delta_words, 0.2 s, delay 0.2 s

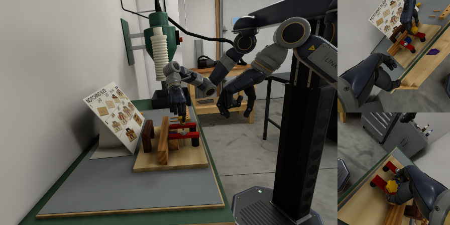R 30 295 752, -1 100 0, 11 0 -99, 31, tips 15 15 124, 15 79 125, 6 43 74, -9 40 65, -21 39 59. L 188 202 504, 0 100 0, 94 0 -34, 38, tips 15 -20 124, 24 -73 125, 7 -73 125, -10 -40 66, -21 -39 60. Base. Camera 417, -4 33 94, 99 11 0

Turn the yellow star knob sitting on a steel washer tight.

R up 1 near 1 ccw 36 close 10t500507500i499492500m500500500r500501501l501500500 L right 0 open 1t500500500i500500500r500500500l501500499 B500500500
